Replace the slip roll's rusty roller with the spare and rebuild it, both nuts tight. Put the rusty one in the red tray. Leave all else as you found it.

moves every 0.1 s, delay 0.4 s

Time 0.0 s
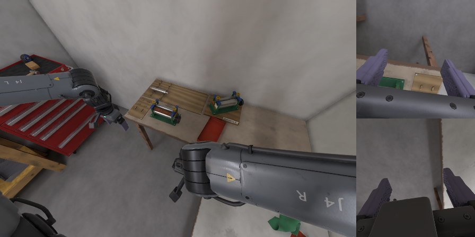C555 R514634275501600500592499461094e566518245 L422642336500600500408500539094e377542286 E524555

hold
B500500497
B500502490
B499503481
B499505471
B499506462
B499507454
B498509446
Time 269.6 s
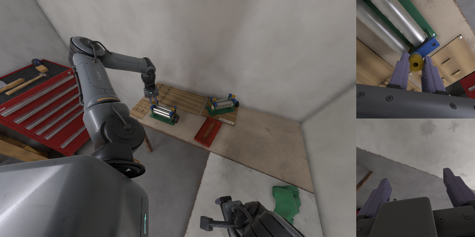C552 R541630241500600499514499401094e542513181 L457659410500600500401500487025e422548357 E582552

L500500500500553500500
L500500500500553500500
L500500500500553500500
L500500500500553500500
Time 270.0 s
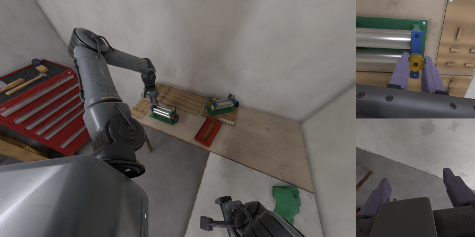C552 R541630241500600499514499401094e542513181 L457659410500600500421500562025e427543358 E582552

L500500500500553500500
L500500499500553500500
L500500499500553500500
L500500499500553500500
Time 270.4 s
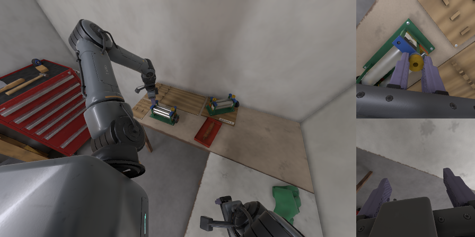C552 R541630241500600499514499401094e542513181 L457659410500600500490500600025e432538358 E582552

L500500499500553500500e512494501
L500500499500553500500
L500500499500553500500
L500500499500553500500
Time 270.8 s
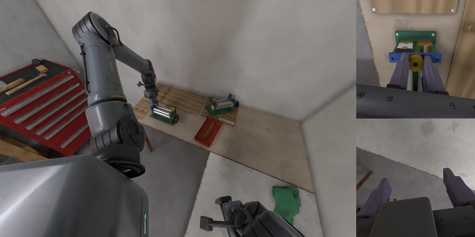C552 R541630241500600499514499401094e542513181 L457659410500600500565500576025e438534359 E582552

L500500499500552500500
L500500499500552500500
L500500499500553500500
L500500499500553500500
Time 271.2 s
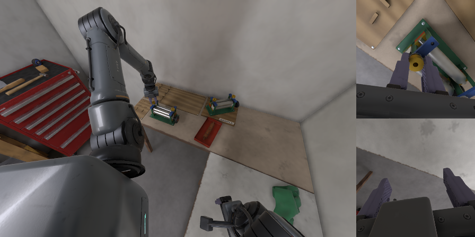C552 R541630241500600499514499401094e542513181 L457659410500600500600500506025e445531359 E582552

L500501499500553500500
L500501499500553500500
L500501499500553500500
L500501499500553500500
